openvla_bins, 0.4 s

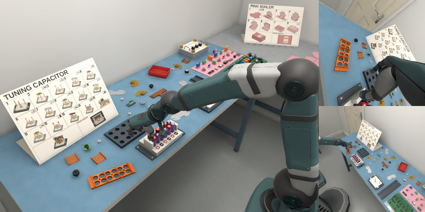R -70 115 961, 2 65 76, -97 -18 18, 39, tips 16 10 124, 16 84 126, 6 44 74. Base. Camera 797, 3 -80 -60

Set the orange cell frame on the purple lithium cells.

105 142 108 157 93 97 103 128 128 128 128 128 128 128 128 128 128 128 128
